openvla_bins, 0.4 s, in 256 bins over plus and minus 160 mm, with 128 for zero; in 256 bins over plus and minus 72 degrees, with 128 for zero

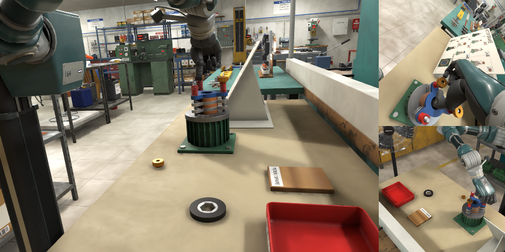R 33 -122 754, 6 96 27, 19 -28 94, 20, tips 16 22 106, 17 71 107, 6 43 74, -10 41 65, -22 39 59. Base. Camera 264, -7 -96 -28

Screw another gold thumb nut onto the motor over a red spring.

127 128 130 123 54 107 55 128 128 128 128 128 128 128 128 128 128 128 128 128 128 128 128 128 128
